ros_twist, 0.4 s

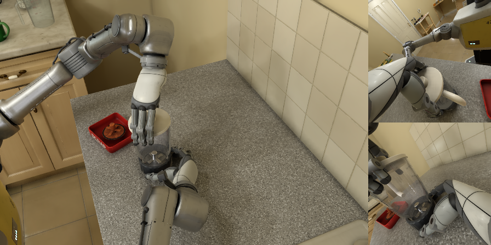R 559 -85 24, -38 82 -42, 91 42 0, 89, tips 10 -2 134, 26 103 136, 7 103 135, -12 46 60. L 544 -54 151, 2 -2 -100, 60 80 -1, 99, tips 10 2 134, 27 -115 133, 8 -111 137, -10 -109 132. Base. Camera 380 -735 768, 27 70 -67, 91 -40 -5

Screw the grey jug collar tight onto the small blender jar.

right_twist: {linear: {x: 0.013, y: -0.025, z: 0.002}, angular: {x: 0.00, y: 0.00, z: 0.00}}
right_gripper: {position: 0.099}
right_thumb: {thumb_x: -0.002, thumb_y: -0.011, thumb_z: -0.002}
right_index: {index_x: 0.000, index_y: 0.010, index_z: 0.000}
right_middle: {middle_x: 0.000, middle_y: 0.014, middle_z: 0.002}
right_ring: {ring_x: 0.003, ring_y: -0.007, ring_z: 0.023}
left_twist: {linear: {x: -0.011, y: -0.009, z: 0.001}, angular: {x: 0.01, y: -0.01, z: 1.63}}
left_gripper: {position: 0.084}
left_thumb: {thumb_x: 0.000, thumb_y: 0.000, thumb_z: 0.000}
left_index: {index_x: 0.000, index_y: 0.000, index_z: 0.000}
left_middle: {middle_x: 0.000, middle_y: 0.000, middle_z: 0.000}
left_ring: {ring_x: 0.000, ring_y: 0.000, ring_z: 0.000}
cmd_vel: {linear: {x: 0.000, y: 0.000}, angular: {z: 0.000}}
